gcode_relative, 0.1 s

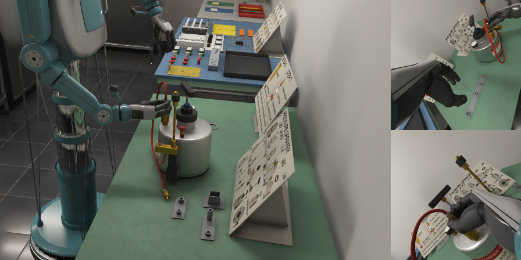R 403 -116 250, 57 82 2, 82 -57 0, 12, tips 15 33 124, 24 59 125, 7 60 125. L 334 247 339, 0 0 -100, -87 50 0, 39, tips 15 -20 124, 23 -74 126, 6 -74 125. Base. Camera 598 -1424 868, -5 88 -48, 99 10 6

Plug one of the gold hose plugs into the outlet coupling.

T1 G91 G1 X0.0 Y0.0 Z0.0 A0.0 B0.0 C0.0 S0.0
T2 G91 G1 X0.0 Y0.0 Z0.0 A0.0 B0.0 C0.0 S39.6
